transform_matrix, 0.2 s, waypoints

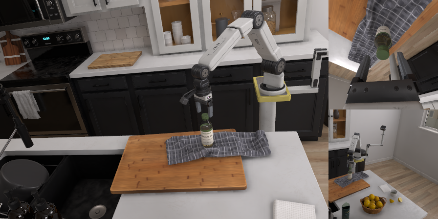R 468 -334 202, 0 1 -100, -66 -75 -1, 58. Camera 1486 -233 819, -84 -23 -49, -17 97 -16
matrix: 0.754 -0.656 0.004 0.468 -0.656 -0.754 0.006 -0.334 -0.001 -0.007 -1.000 0.202; gripper: 0.058

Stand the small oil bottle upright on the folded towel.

matrix: 0.755 -0.656 0.000 0.464 -0.656 -0.755 0.004 -0.324 -0.002 -0.003 -1.000 0.243; gripper: 0.063
